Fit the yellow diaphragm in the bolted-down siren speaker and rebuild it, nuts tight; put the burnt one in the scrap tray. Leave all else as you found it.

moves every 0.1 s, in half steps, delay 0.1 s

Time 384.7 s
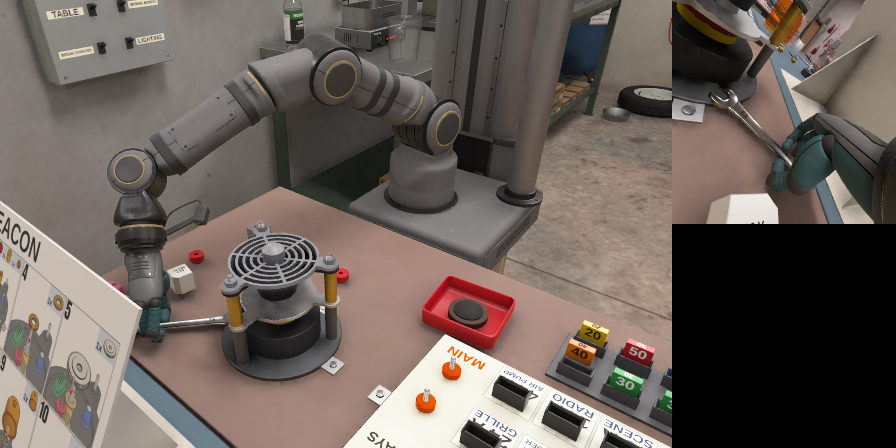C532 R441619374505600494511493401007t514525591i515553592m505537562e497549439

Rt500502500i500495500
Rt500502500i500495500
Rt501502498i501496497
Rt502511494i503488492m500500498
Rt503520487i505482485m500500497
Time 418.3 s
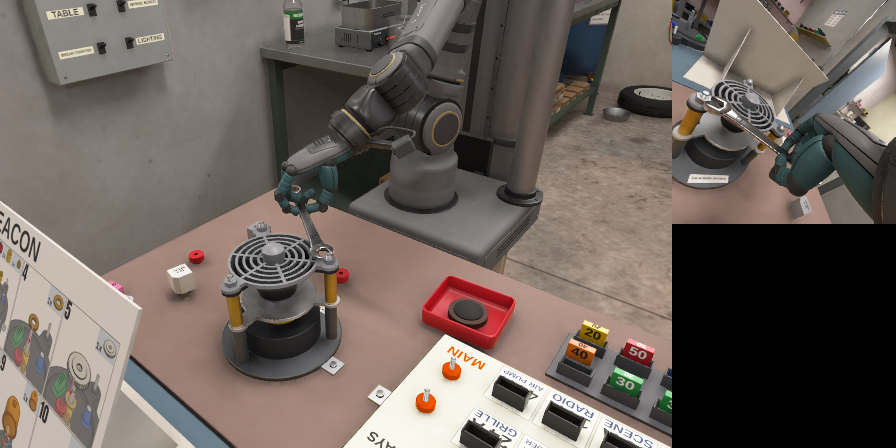C532 R489586394481597485406477473000t515531589i515548592m505528569e556517475

R502500495
hold
hold
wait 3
R502500495
R508500488499502498500
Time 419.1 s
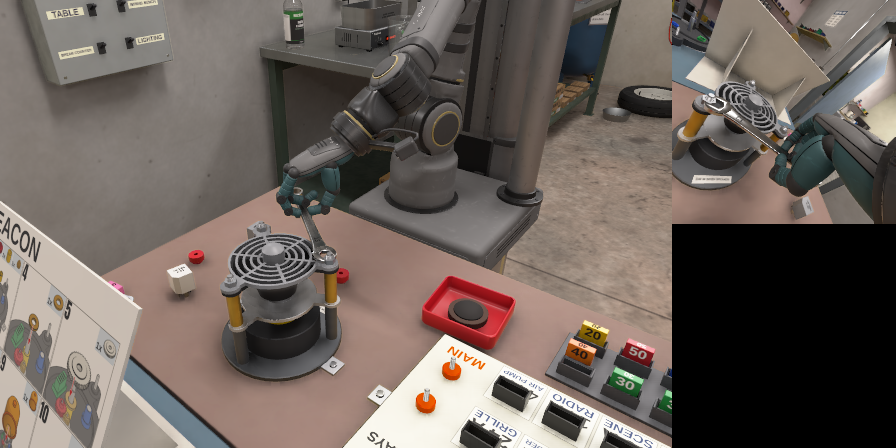C532 R490586393481597485406477473000t515531589i515548592m505528569e556517474

R517500490502514495500
R527500497502528490500
R535500504502540490500
R539500504501546493500
R542500501500548496500
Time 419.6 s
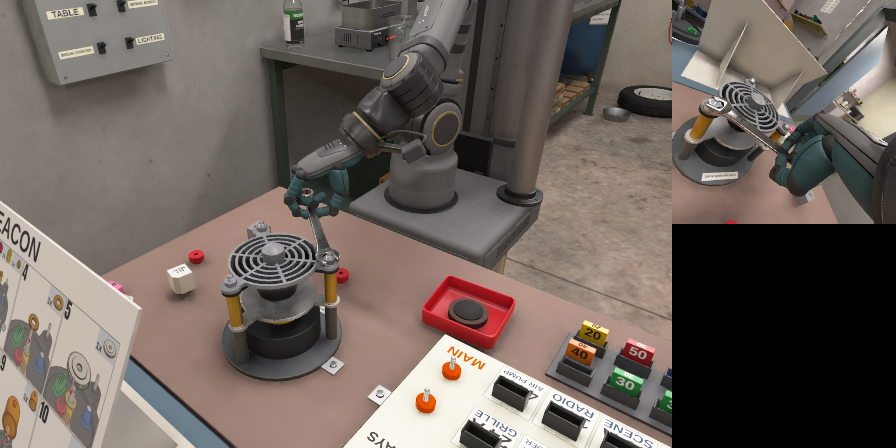C532 R493586392483598488403481484000t515531589i515548592m505528569e554517472

R541498499499548498500
R542498497500550500500
R541498495500550500500
R540498491500550500500
R541498488500548500500
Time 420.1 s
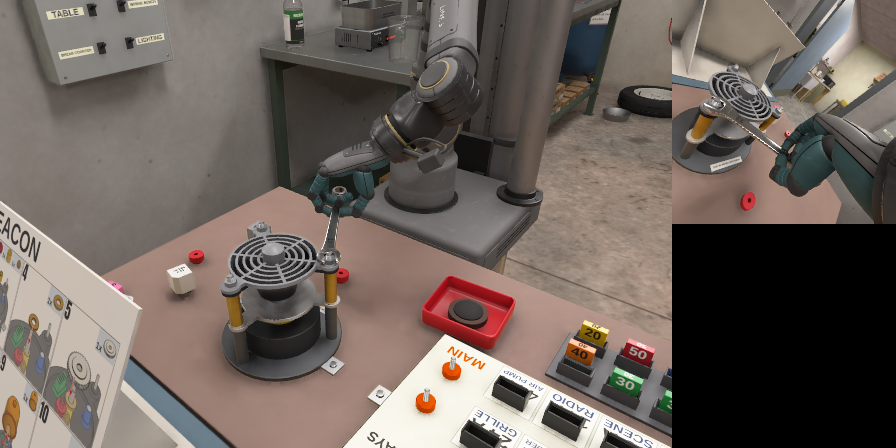C532 R501586393481598494403482516000t515531589i515549592m505528569e546516466

R540498487500548500500
R538498483500548500500
R538498481500548500500
R536498477500550500500
R535498476502550499500
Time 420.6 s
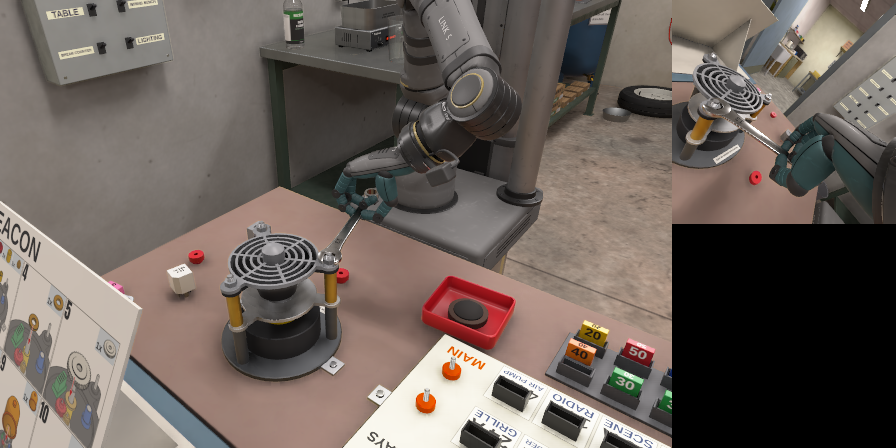C532 R509586391480598500413483546000t515531589i515549592m505528569e533519455

R534500474502550499500
R534500472502548499500e485540426
R532500468500548500500e500540430
R529500467500548500500e519536435
R527502466500548500500e549530437
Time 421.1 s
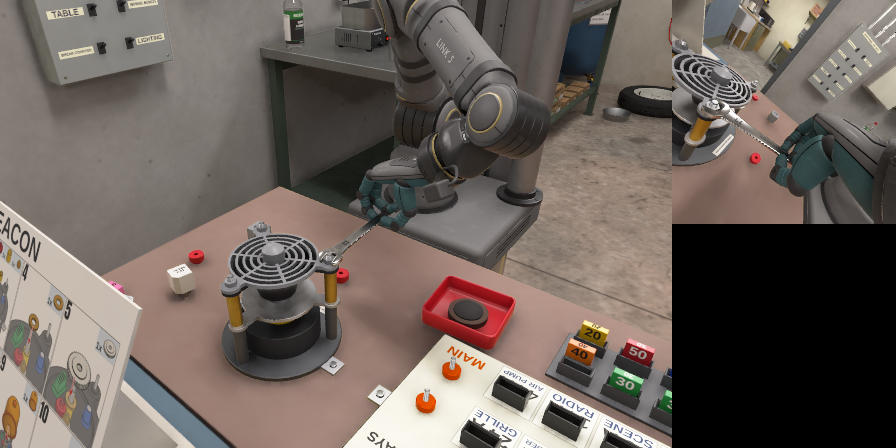C532 R515586387481598507433482572000t514531589i515549592m505528569e527526441

R522500466500544500500e572524444
R519502468500540500500e587524450
R517496469498532501500e595526458
R511494475496522502500e578522470
R508492483e554514483
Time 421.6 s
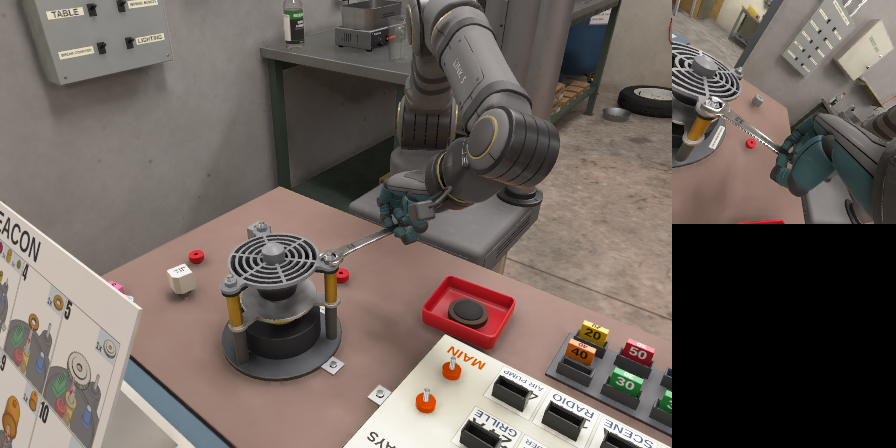C532 R520586382485598513457481588000t514531588i515549592m505528569e539531430

R504494489e527508492
Re513504494
hold
hold
hold
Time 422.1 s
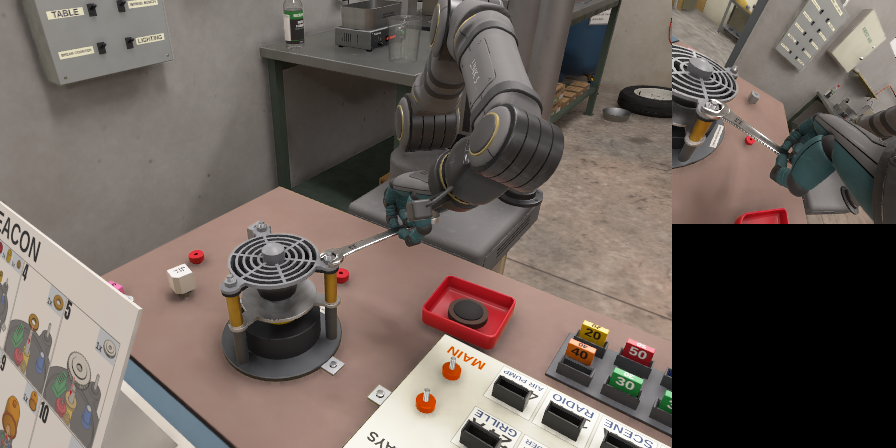C532 R521586380484598512462482591000t514531589i515549593m505528569e546533428

hold
R498502501502494499500
R494504507504486500500
R491504510505482502500
R490502513503480501500
R494500511
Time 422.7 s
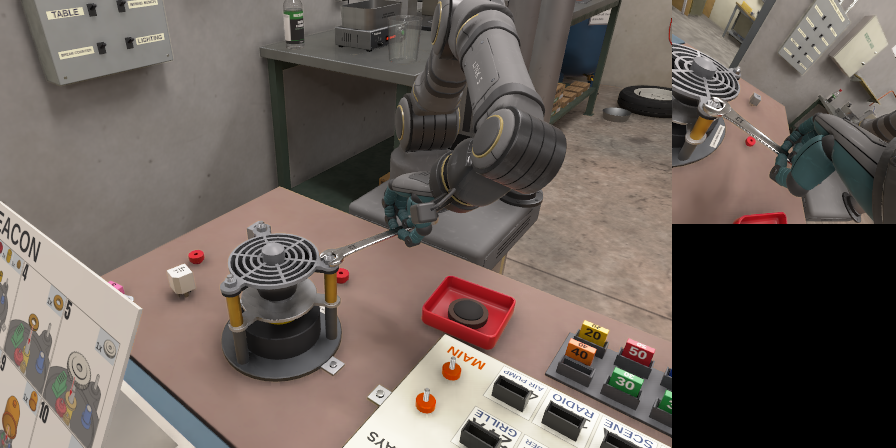C532 R520586380483598513457481588000t515531589i515549593m505528569e546532429

R500500511
R507500510500496500500
R511500510
R509498509
R505498507
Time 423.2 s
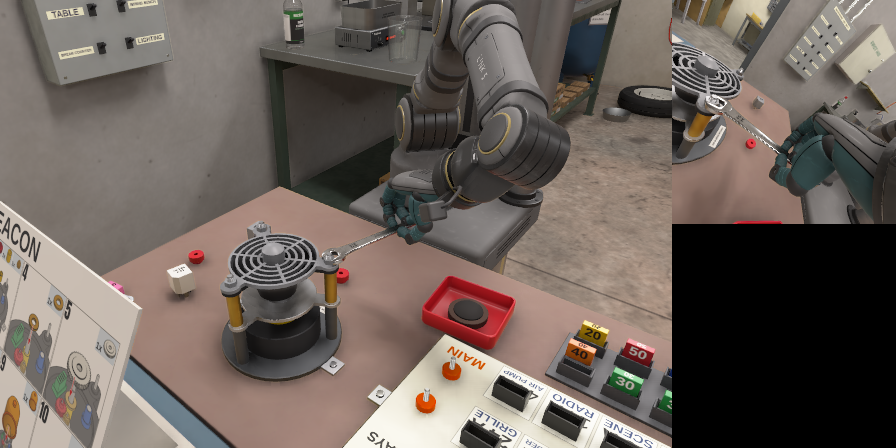C532 R521586382482598513452480585000t515531588i515549593m505528569e547530432

hold
hold
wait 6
R503496507
R508496512
R514494516
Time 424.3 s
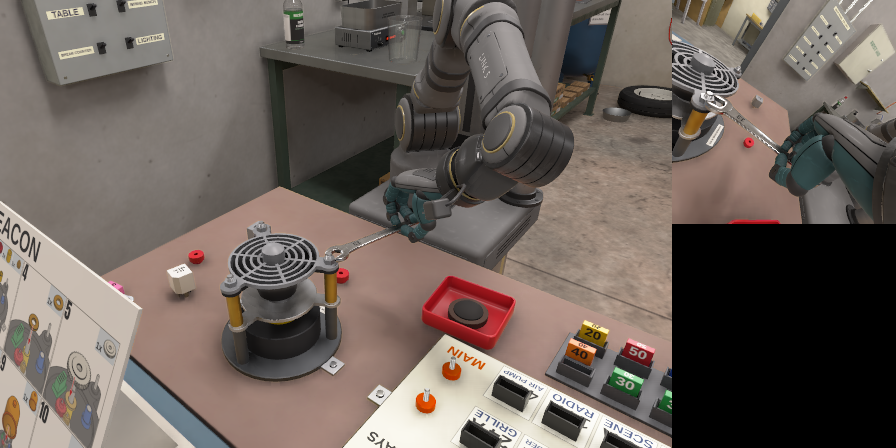C532 R522586383482598513452480585000t515531588i515549593m505528569e547529433

R513494518500496500500
R501494526500484500500
R486496537500468500500
R473496543501458502500
R465496544501452502500
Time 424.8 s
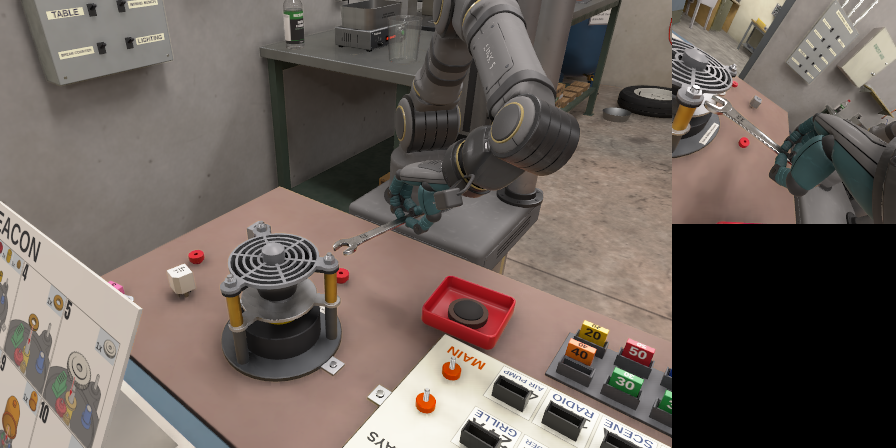C532 R523586387481598512446480582000t515531588i515549593m505528569e548526438

R460498542501448502500
R454498540501448502500
R451498537501446502500
R448498532501448502500
R446498526501448502500
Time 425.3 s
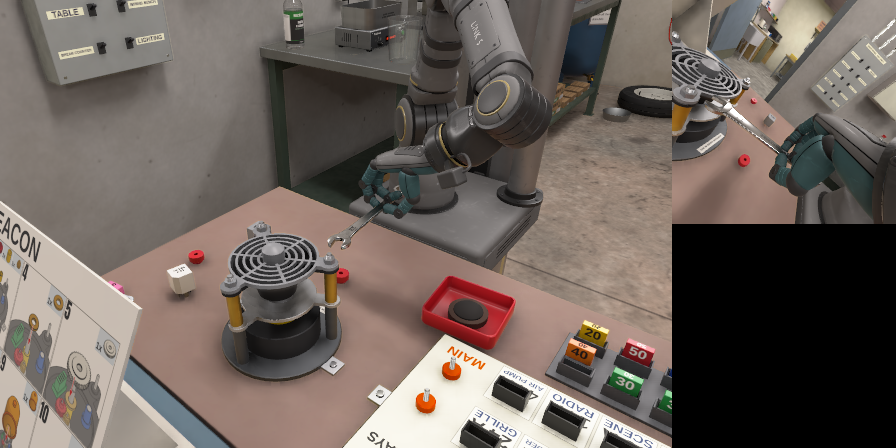C532 R515585395477597505422479559000t515531588i515549593m505528569e545519453

R444498521501448502500
R441498515501448502500
R439498512501448502500
R442498506501448502500
R444498503501452502500
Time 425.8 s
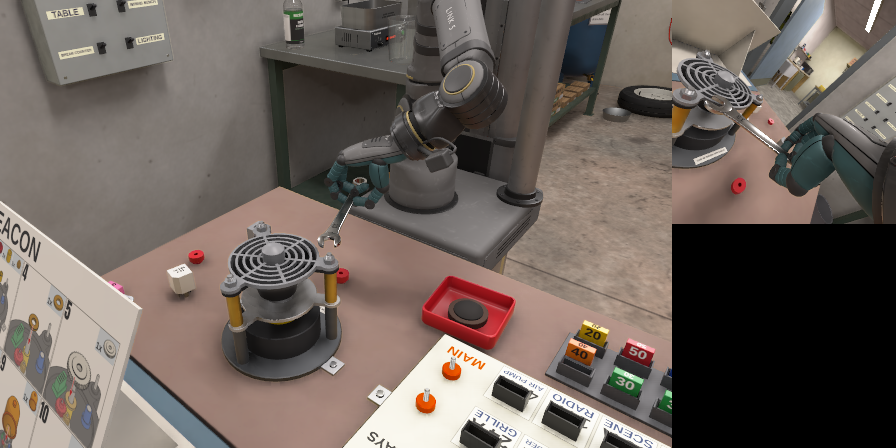C532 R504585399476597497407478528000t515531588i515549593m505528569e542516468

R459498501500464500500
R476498500500478500500
R488498499
hold
hold
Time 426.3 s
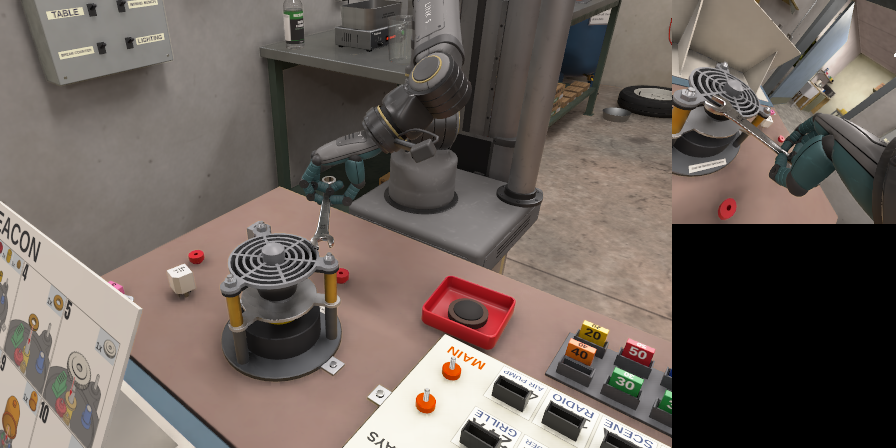C532 R497585399477597492403478506000t515531588i515549593m505528569e541516476

hold
hold
R495502493501494502500
R492504488502490505500
R493506484502490505500
R496506482502492504500
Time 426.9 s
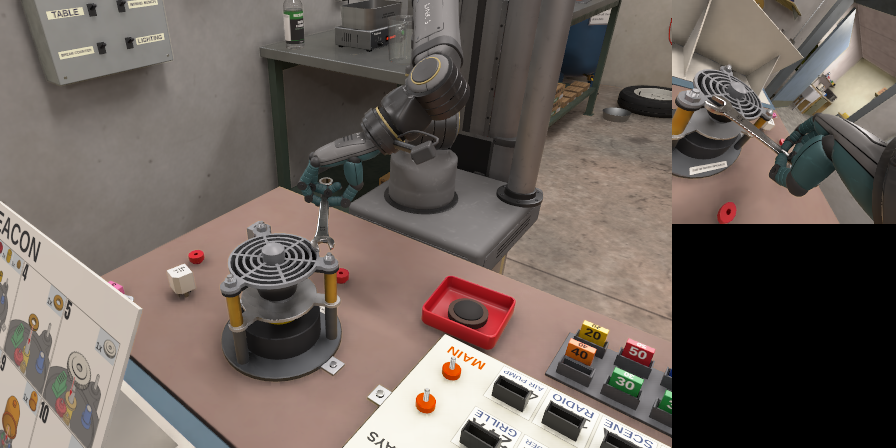C532 R496585398476597492403476502000t515531588i515549593m505528569e541516476

R499504483
R501504487
R501502488
hold
hold
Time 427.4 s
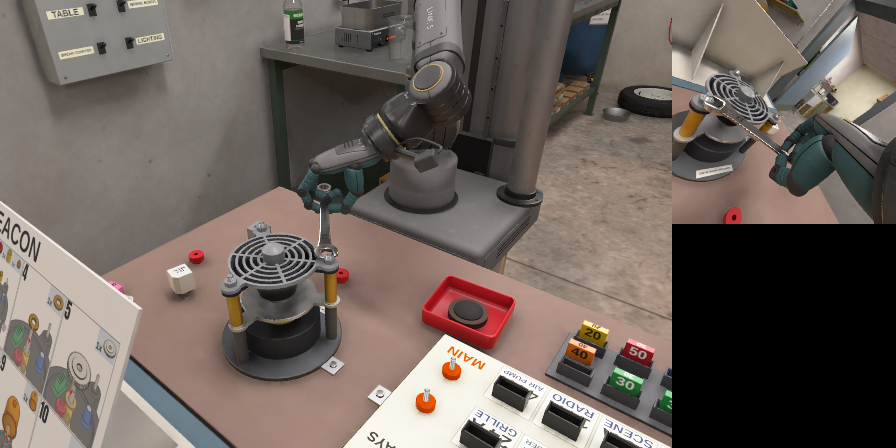C532 R496586395475596492403475500000t515531588i515549593m505528569e541516473

hold
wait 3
R499500494
R503502488500502500500
R510502489500510496500
R518500492500520491500
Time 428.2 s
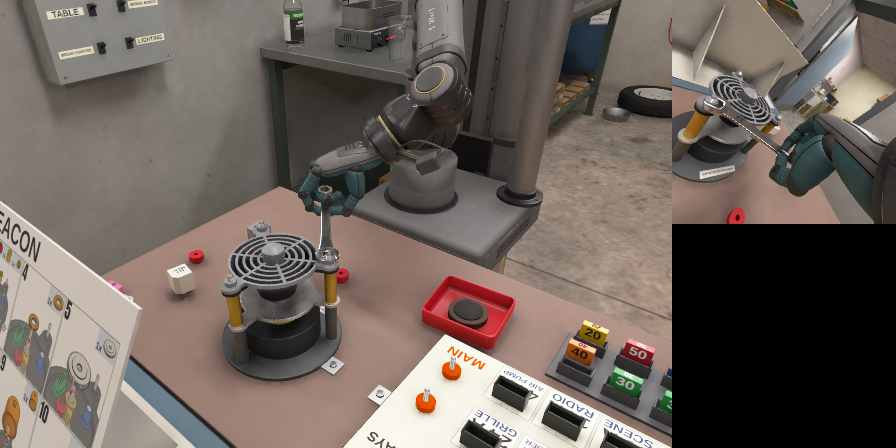C532 R497586393475596492403475500000t515531588i515549593m505528569e541516472

R523498497500528491500
R524498496499530494500
R526498495498532496500
R531498495499532498500
R532498494499532498500
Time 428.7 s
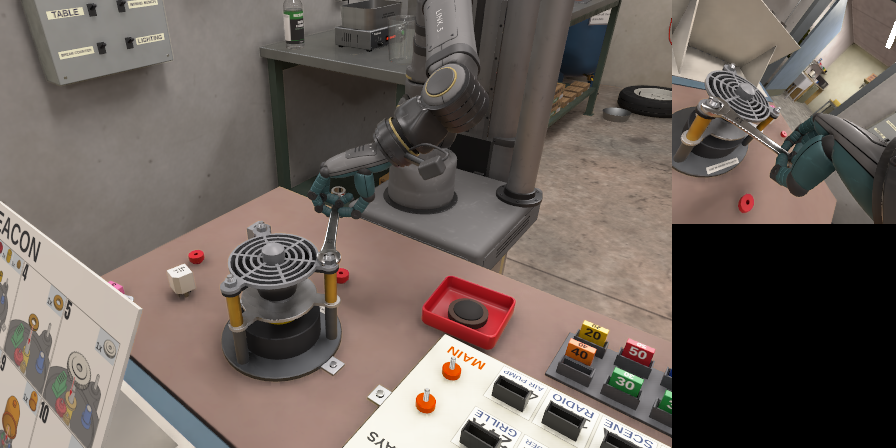C532 R501586393478597496404479518000t514531588i515549593m505528569e542516466

R534498492500532500500
R531498491500532500500
R530498489500530500500
R524498489500522500500
hold
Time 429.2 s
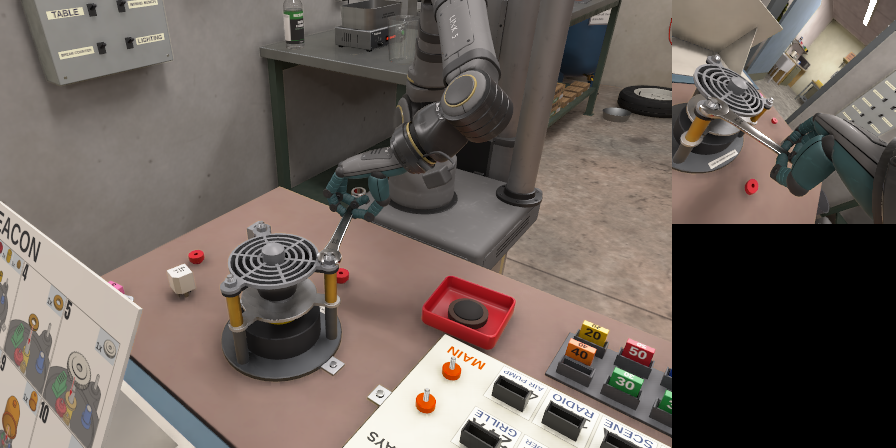C532 R506586392478598501410479538000t514532588i515549593m505528569e544518458

R511498495
hold
hold
R500500500501492502500
R492500501502482504500
R486500504502476504500
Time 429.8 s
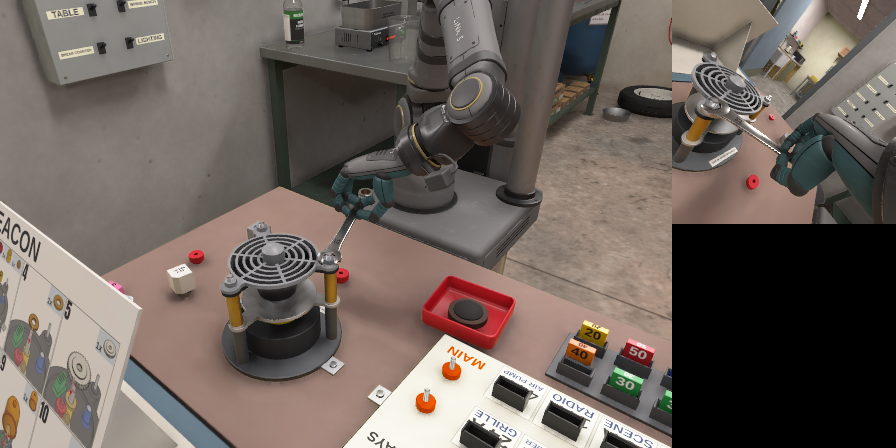C532 R507586392478597502411479541000t514532588i515549593m505528569e544518456

R483500505502474504500
R485500506
R489500509500488500500
R495498513
R499498518
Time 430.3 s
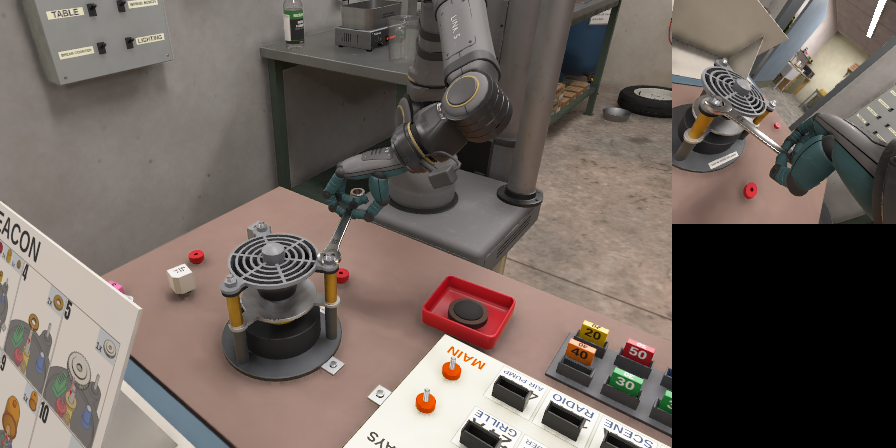C532 R505586392476597499407477529000t515532588i515549593m505528569e543517460

hold
R500500511
hold
hold
hold
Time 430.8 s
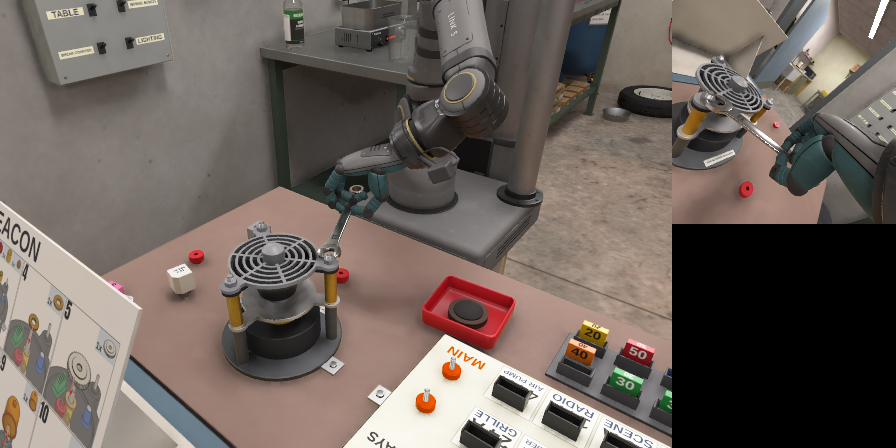C532 R505586395476597499407477527000t515532588i515549593m505528569e543517463

R499498507
R500496515
R500494520
R499492522
R498482516
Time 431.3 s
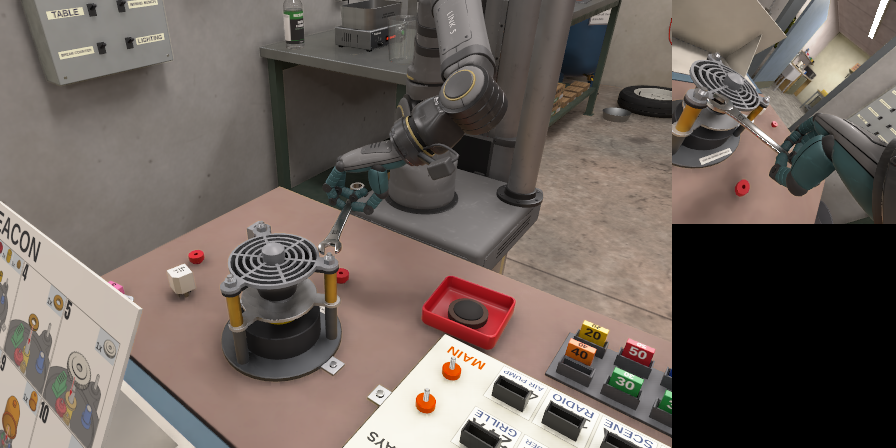C532 R505586397476597499407477528000t515532588i515549593m505528569e543516465

R498472510
R498464505
R499464503
R498472501
hold
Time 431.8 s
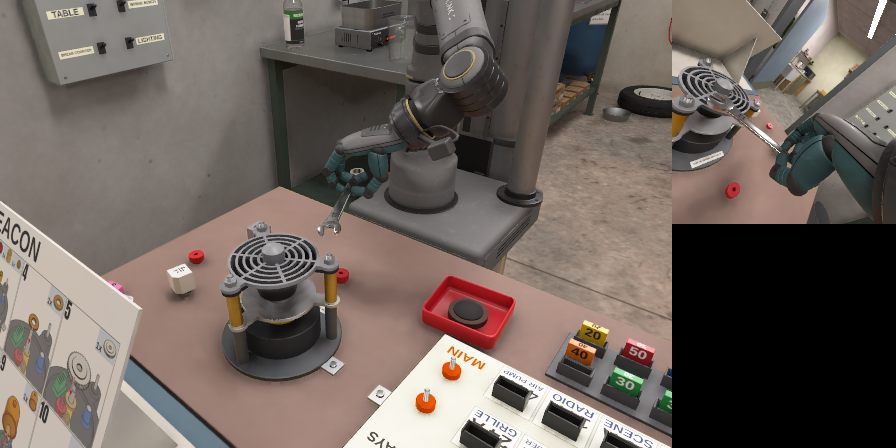C532 R505581399476597499407477527000t515532588i515549593m505528569e542516469

hold
hold
hold
B499500500
B492500500
B479499500
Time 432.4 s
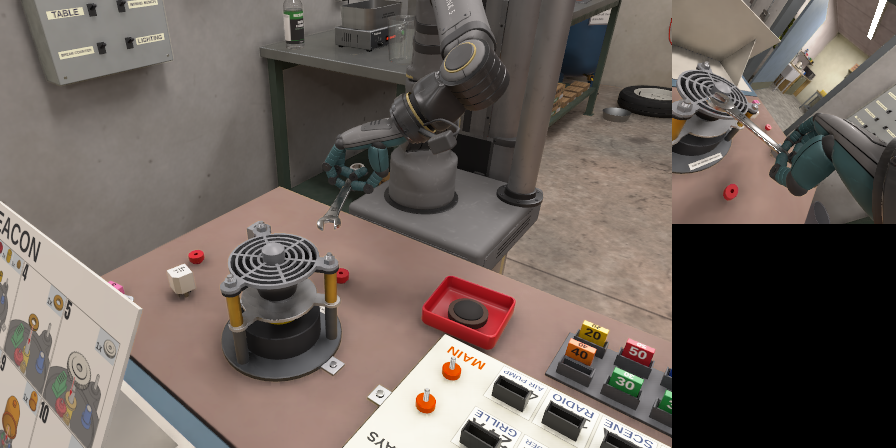C532 R505579399476597499407477528000t515532588i515549593m505528569e542516469

B464498501
B451498501
B444498501
B441497500
B443497501
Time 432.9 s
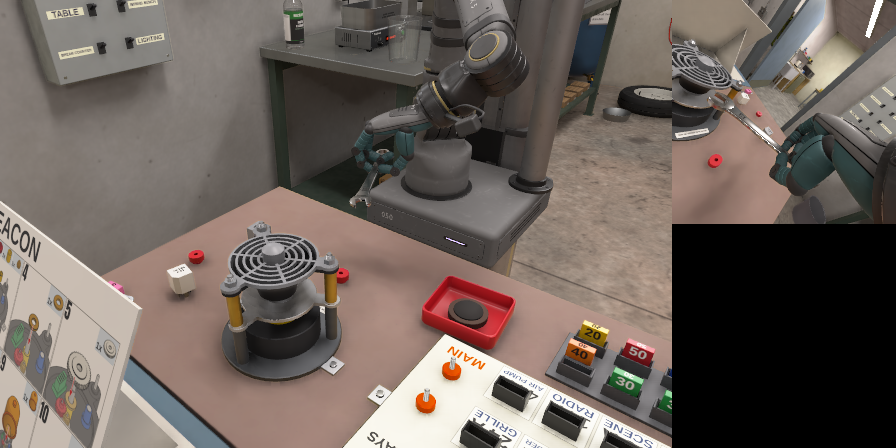C532 R517579414476597499407477527000t515532587i515549593m505528569e554516485

B450498501
B461499501
B476499500
B490499500
Ri505478483
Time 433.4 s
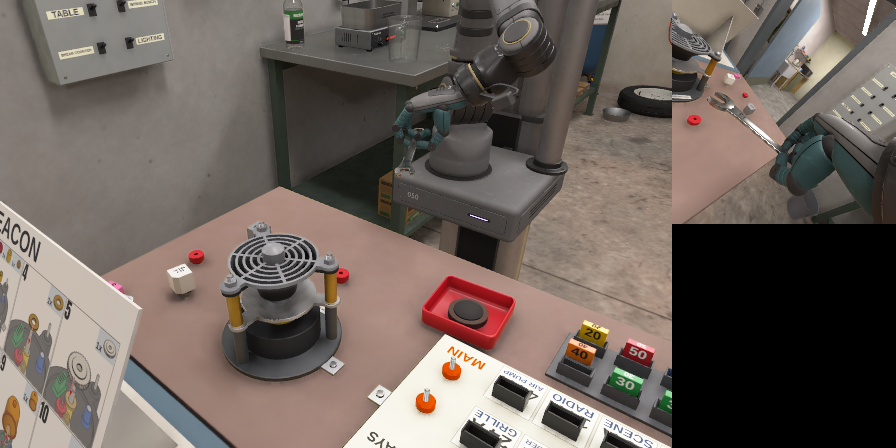C532 R532579434476597498407477527000t515532587i515549593m505528569e569516504

Rm500500501
Rm500500502
hold
Rm499501502
hold
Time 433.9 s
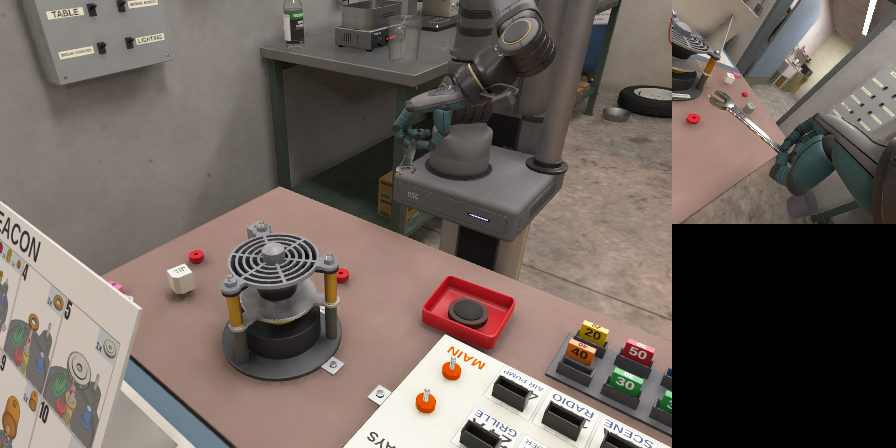C532 R532579434476597499406477527000t515532587i515549593m505528569e569516504

hold
R498500501
R498512501e500512500
R498528501e500530500
R498546501e500546500
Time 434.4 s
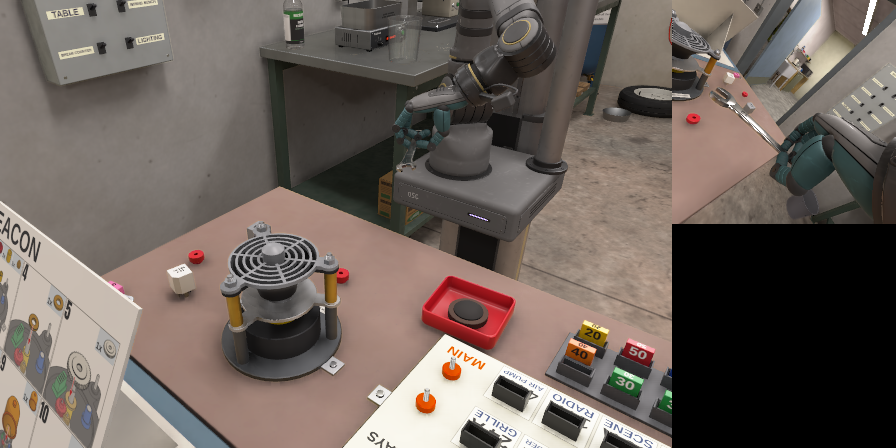C532 R532580434476597499406477527000t515532587i515549594m504528570e569516504

R497554499e500554500
R497550499e500554500
R497536499e500540500
hold
hold
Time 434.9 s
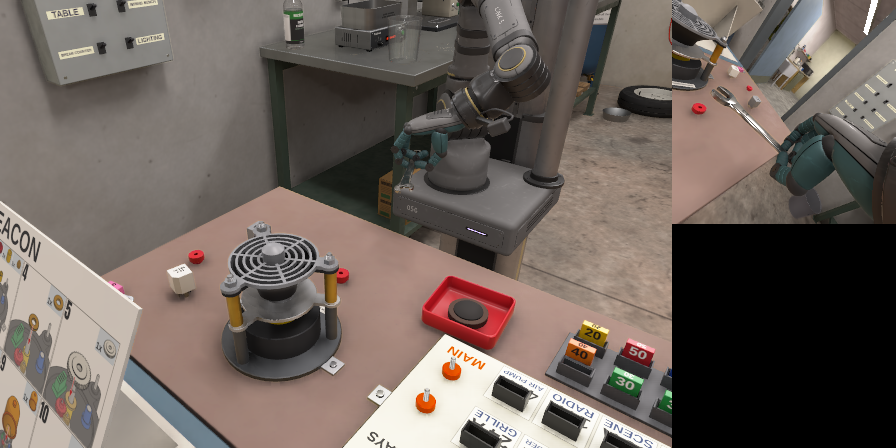C532 R531589433476597499407477527000t515533587i515550594m504528570e569525504

hold
hold
R490494502501486497500
R482488504503472497500
R471488504502460495500
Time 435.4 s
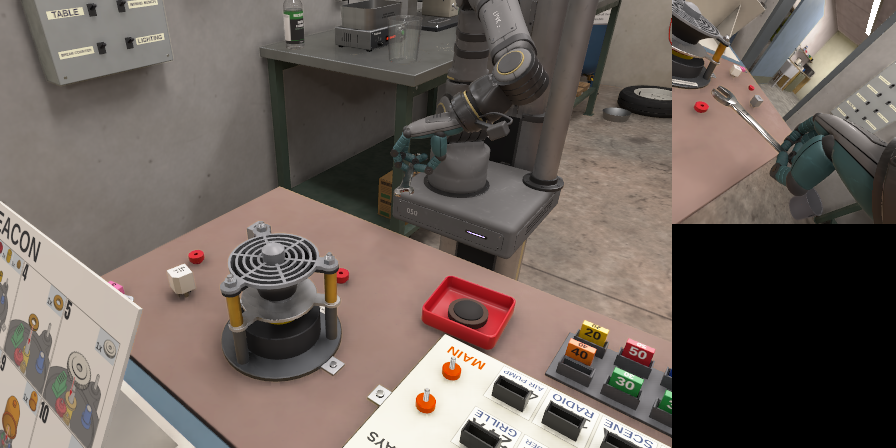C532 R531589433476597498406478524000t515533587i515550594m504528570e569526505

R465492505502454495500
R463498505503450492500
R463500505503448492500
R463504505503448492500
R463504505504448494500
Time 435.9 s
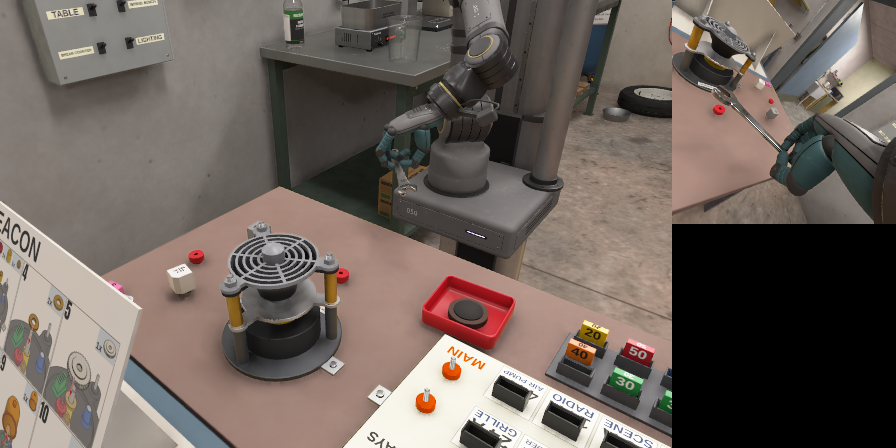C532 R525588434482598494402482493000t515533586i515550594m504528570e567527516

R462506504504448494500
R462508504503448492500
R462512504503448492500
R462516504501448493500e477514537
R462524504502448495500
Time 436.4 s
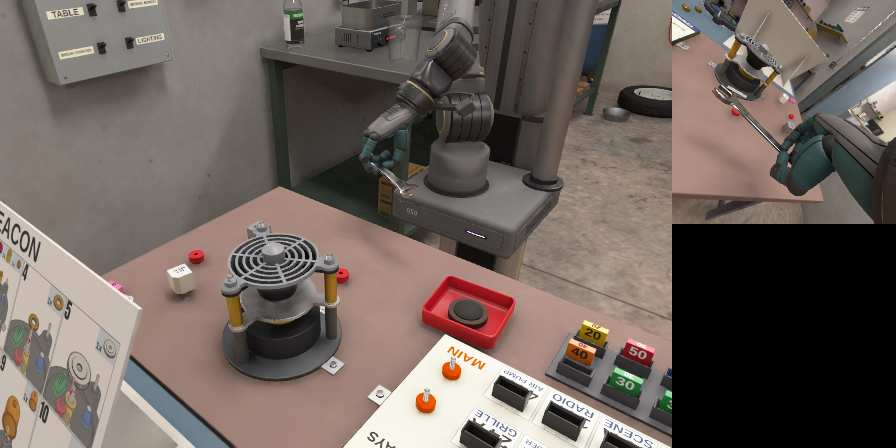C532 R518590435490599492410488459000t515533586i515550594m504528570e565529525

R462532504502448495500
R462546504503450492500
R464562503503452492500
R469584503502458495500
R475602502503466497500
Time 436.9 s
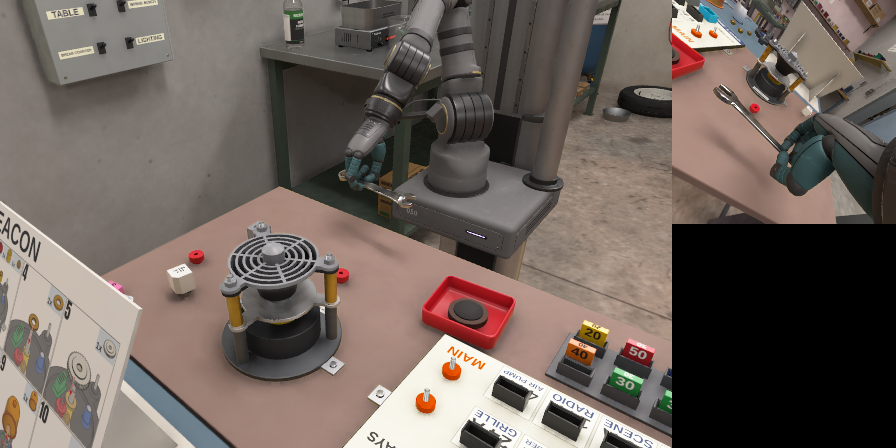C532 R511599435498600492428493431000t515533586i515550594m504528570e559531529

R484598503502478499500
R490580502
R495552502
hold
hold
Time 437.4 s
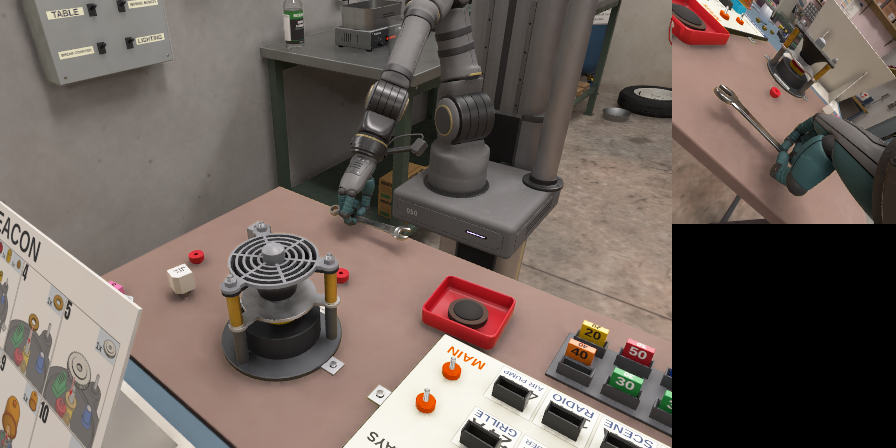C532 R509615436500600492438494422000t515533586i515550594m504528570e556529521

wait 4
R499500498
hold
hold
hold
R496498502499484498500e462516532
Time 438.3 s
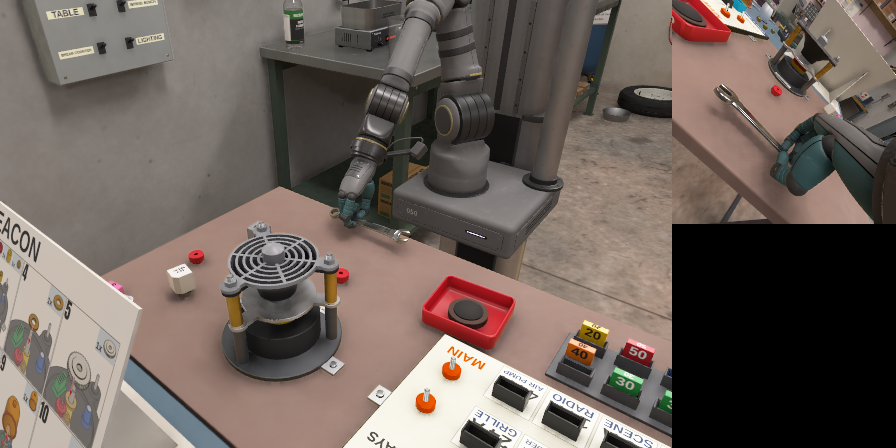C532 R509616436500600492437494422000t515533586i515550594m504528570e556529519

R491498504499472498500
R491506504499468498500
R491516504500474500500
R496522502
R498524501
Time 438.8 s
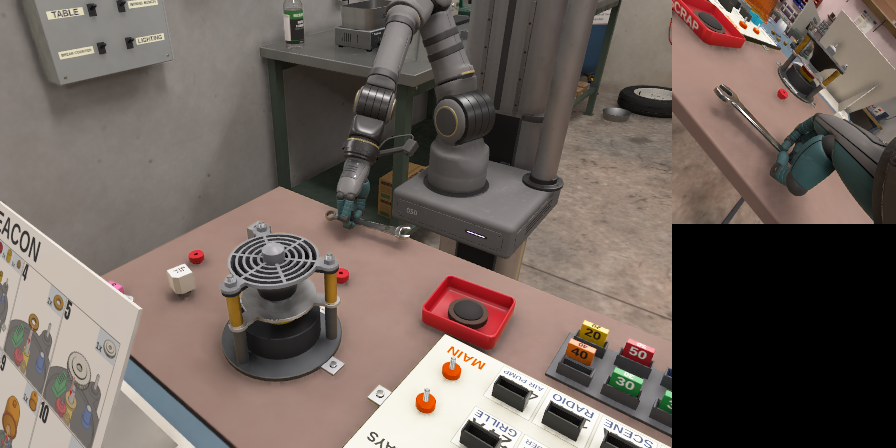C532 R508617436501600492450494414000t515533586i515550594m504528570e547533526

hold
R498510501
hold
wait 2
Rt502513493i504482488m501500500
Rt501504498i501493497m501500500
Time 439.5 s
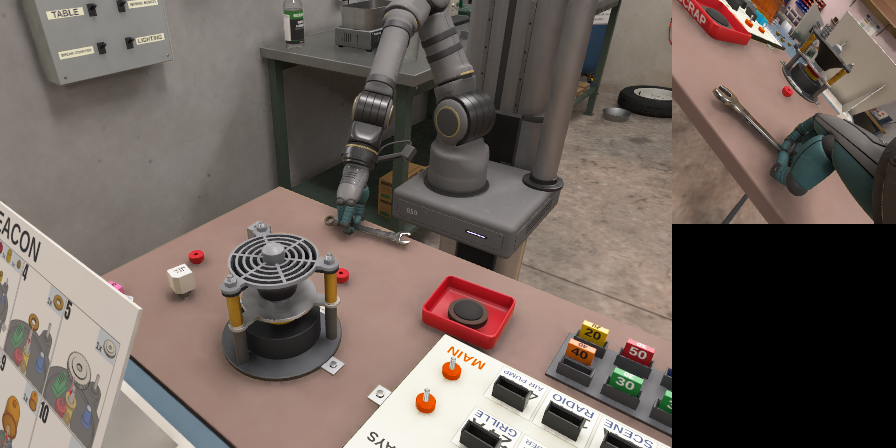C532 R508619436501600492452493413000t515533586i515550594m504528570e546533525

Rt500499500i500501500m500500501
Rt500499500m499500501
Rt500499500i500502500
Rt500499500i500502500
Rt499494501i499507499m500502500
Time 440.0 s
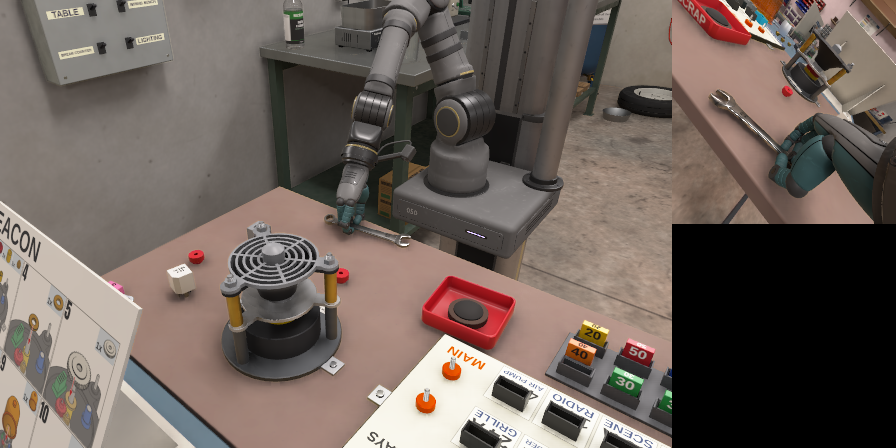C532 R508619437501600492452493413000t515530587i515551594m504528570e546533525

Rt499491501i499510498m501505495
Rt499489503i499509498m501506494
Rt499495503i499503499m501505496
Rt500499502i500499500
Ri500497500m500503498
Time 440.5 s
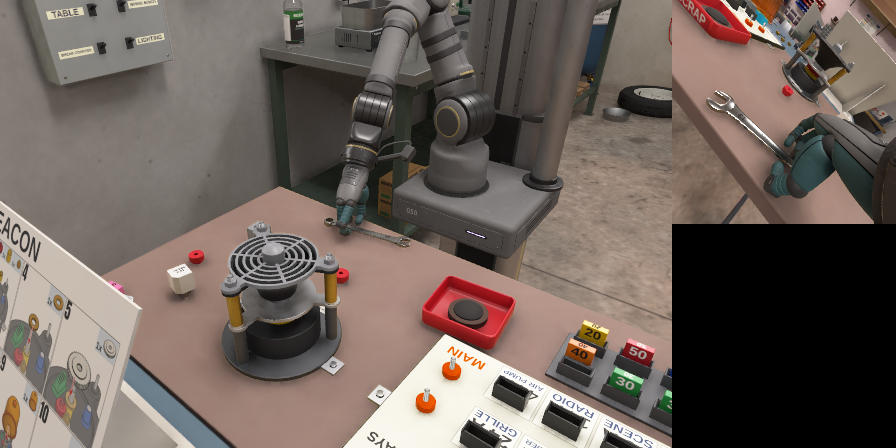C532 R508619437501600492452494413015t514520590i514561592m505534564e546533525

Rm500502498
hold
hold
R499480498t499494500i499506500
R499458498t497489501i499512500
R499426498t499488502i499512501e495522553
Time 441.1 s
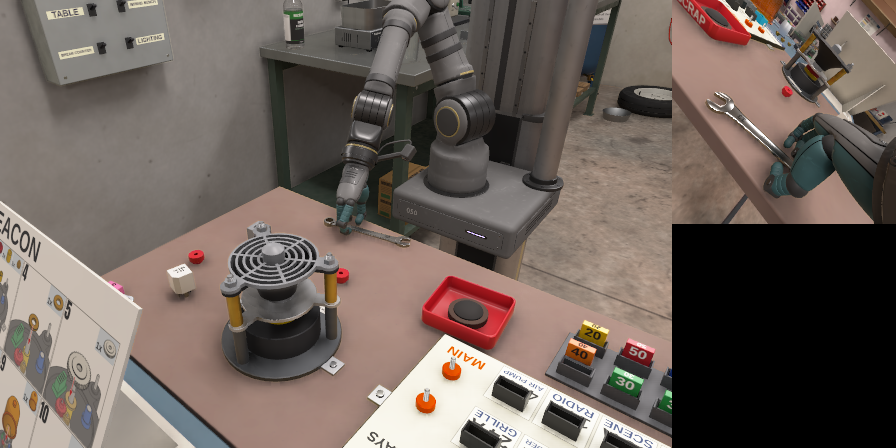C532 R508618436501600492452494413017t514519590i514561592m505536563e546534525

R500400500e496528561
R504380505
R509368509t500498500
R517362514502502499500
R523362518
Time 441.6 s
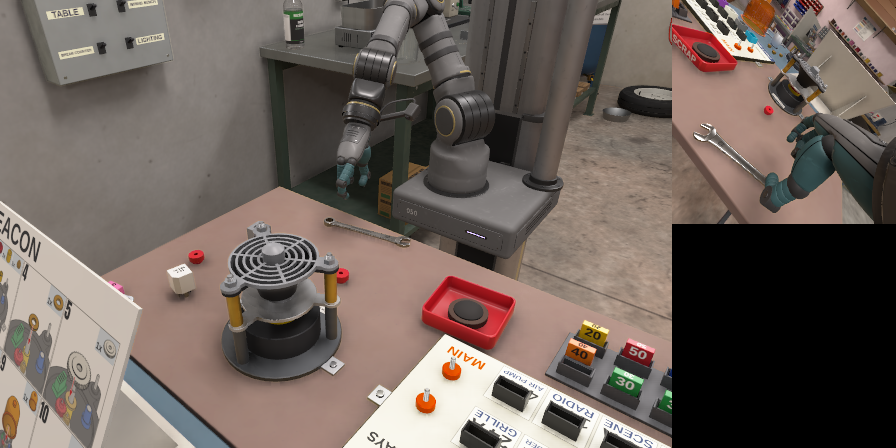C532 R508598437501600492451493413032t513508592i513571593m505536563e546538536

R531362521501502497500e510514533
R534368522499502498500e507512525
R529382522e507508516
R525404517500502500500e508502508
R516436512
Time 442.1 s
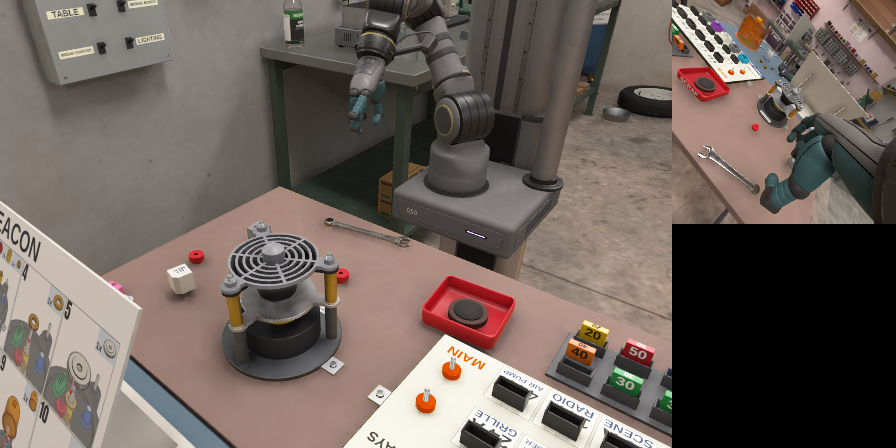C532 R514572441501600492450494414033t513508592i513571593m505536563e548541542

hold
hold
hold
hold
hold
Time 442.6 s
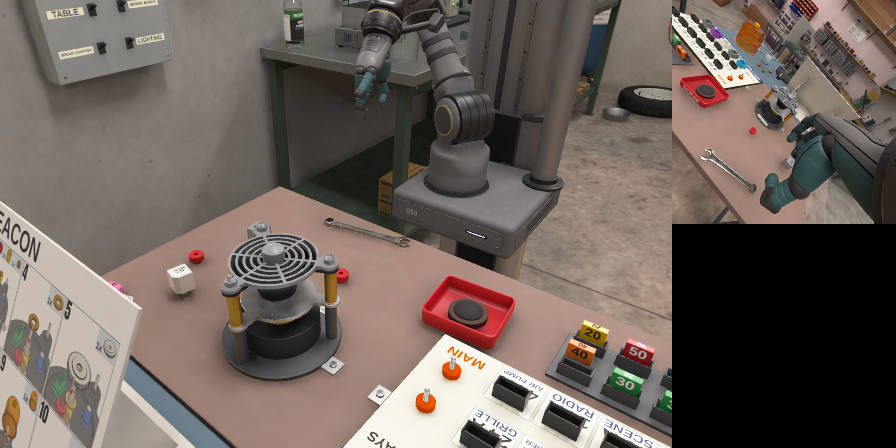C532 R516566442501600492450494414033t513508592i513571593m505536563e549541542

hold
hold
hold
hold
hold
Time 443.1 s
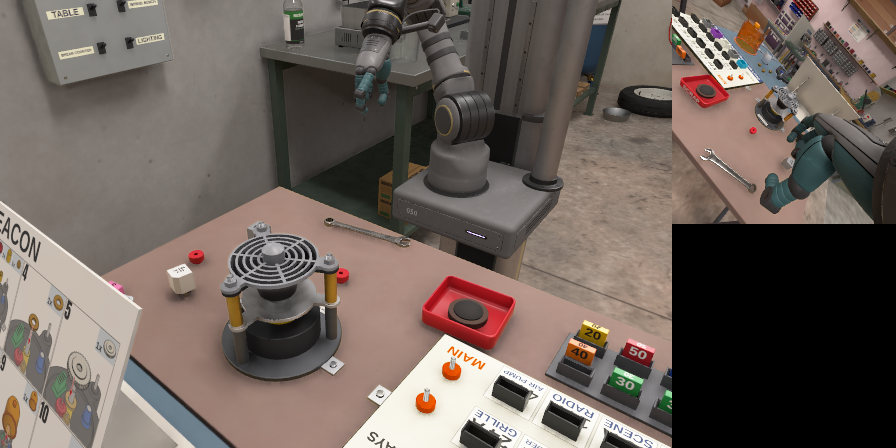C532 R516566442501600492450494414033t513508592i513571593m505536563e549541542

hold
hold
hold
hold
hold
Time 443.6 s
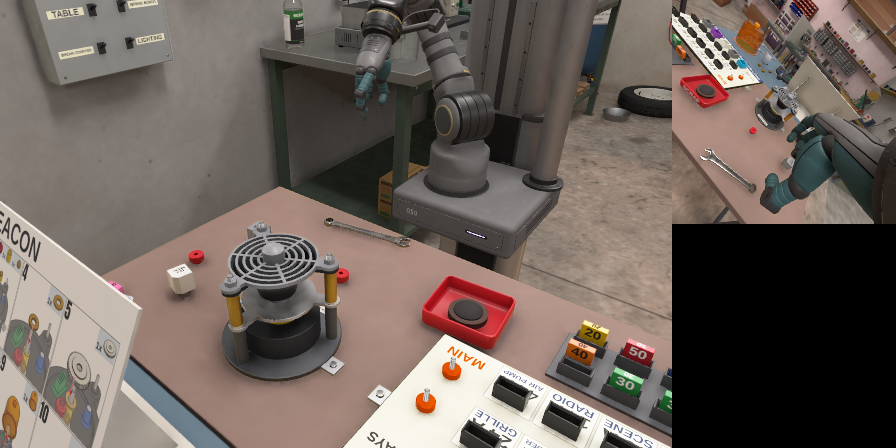C532 R516566442501600492450494414033t513508592i513571593m505536563e549541542

done
